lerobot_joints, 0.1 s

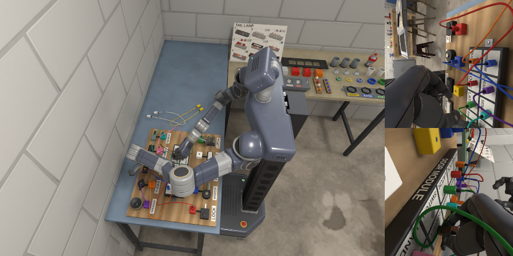R joints 50 35 -110 108 8 -37 -30, 431 48 59, 74 7 -67, -5 100 6, 0, tips 11 39 123, 15 61 127, 7 45 63, -10 43 56, -22 41 51. L joints 31 96 -113 63 133 -106 162, 439 178 159, -20 -57 -80, 84 -52 16, 13, tips 15 -27 124, 15 -66 125, 6 -43 74, -10 -40 66, -22 -39 59. Torso joints 648. Base. Camera 241 776 1289, 7 -61 -79, -99 -12 0
{"right_j1.pos": 50.1, "right_j2.pos": 35.3, "right_j3.pos": -110.1, "right_j4.pos": 107.6, "right_j5.pos": 8.1, "right_j6.pos": -36.7, "right_j7.pos": -30.1, "right_grip.pos": 0, "right_thumb_x.pos": 11.1, "right_thumb_y.pos": 38.5, "right_thumb_z.pos": 123.2, "right_index_x.pos": 15.1, "right_index_y.pos": 60.7, "right_index_z.pos": 127.3, "right_middle_x.pos": 6.8, "right_middle_y.pos": 45.3, "right_middle_z.pos": 62.8, "right_ring_x.pos": -9.9, "right_ring_y.pos": 43.3, "right_ring_z.pos": 56.3, "right_little_x.pos": -22.2, "right_little_y.pos": 41.5, "right_little_z.pos": 51.3, "left_j1.pos": 30.9, "left_j2.pos": 95.8, "left_j3.pos": -112.6, "left_j4.pos": 63.4, "left_j5.pos": 133.1, "left_j6.pos": -105.9, "left_j7.pos": 161.7, "left_grip.pos": 13, "left_thumb_x.pos": 15.2, "left_thumb_y.pos": -27.1, "left_thumb_z.pos": 124.3, "left_index_x.pos": 14.9, "left_index_y.pos": -66.5, "left_index_z.pos": 125.3, "left_middle_x.pos": 6.5, "left_middle_y.pos": -43.3, "left_middle_z.pos": 74.0, "left_ring_x.pos": -9.8, "left_ring_y.pos": -40.4, "left_ring_z.pos": 65.8, "left_little_x.pos": -21.6, "left_little_y.pos": -39.4, "left_little_z.pos": 59.2, "t1.pos": 647.9, "forward.pos": 0.0, "left.pos": 0.0, "turn_left.pos": 0.0}

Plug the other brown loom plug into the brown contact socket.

{"right_j1.pos": 48.6, "right_j2.pos": 35.0, "right_j3.pos": -108.8, "right_j4.pos": 107.7, "right_j5.pos": 8.0, "right_j6.pos": -38.9, "right_j7.pos": -30.0, "right_grip.pos": 1, "right_thumb_x.pos": 18.5, "right_thumb_y.pos": 64.4, "right_thumb_z.pos": 111.7, "right_index_x.pos": 22.5, "right_index_y.pos": 24.2, "right_index_z.pos": 110.0, "right_middle_x.pos": 6.8, "right_middle_y.pos": 44.8, "right_middle_z.pos": 63.2, "right_ring_x.pos": -9.9, "right_ring_y.pos": 43.3, "right_ring_z.pos": 56.5, "right_little_x.pos": -21.9, "right_little_y.pos": 41.5, "right_little_z.pos": 51.3, "left_j1.pos": 30.8, "left_j2.pos": 95.9, "left_j3.pos": -112.6, "left_j4.pos": 63.4, "left_j5.pos": 133.2, "left_j6.pos": -105.9, "left_j7.pos": 161.7, "left_grip.pos": 13, "left_thumb_x.pos": 15.0, "left_thumb_y.pos": -26.5, "left_thumb_z.pos": 123.9, "left_index_x.pos": 14.8, "left_index_y.pos": -66.1, "left_index_z.pos": 125.2, "left_middle_x.pos": 6.4, "left_middle_y.pos": -43.3, "left_middle_z.pos": 74.1, "left_ring_x.pos": -9.8, "left_ring_y.pos": -40.2, "left_ring_z.pos": 65.4, "left_little_x.pos": -21.1, "left_little_y.pos": -39.6, "left_little_z.pos": 58.6, "t1.pos": 647.4, "forward.pos": -0.1, "left.pos": -0.3, "turn_left.pos": 0.0}
